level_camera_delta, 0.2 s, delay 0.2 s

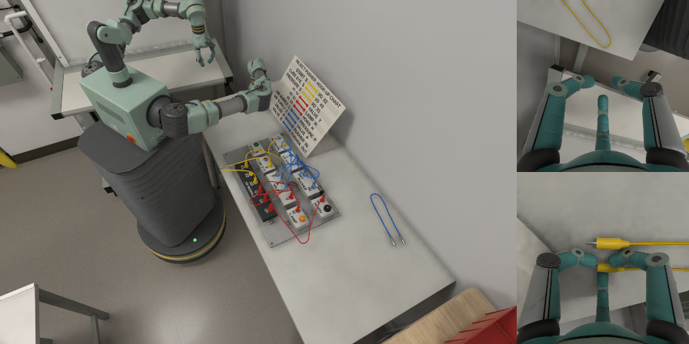R -5 1057 1195, 0 100 0, -83 0 55, 18, tips 0 -17 132, 15 8 132, -14 8 132. L -264 812 1233, 0 100 0, -28 0 -96, 29, tips 0 23 147, 20 -11 147, -20 -11 147. Base. Camera 1044, 0 82 57, 100 0 0

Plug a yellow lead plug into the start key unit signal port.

R500503499500500500496t500502499i497498499m502499499 L501500500500500500501t500501500i500500500m500500500 B500500500
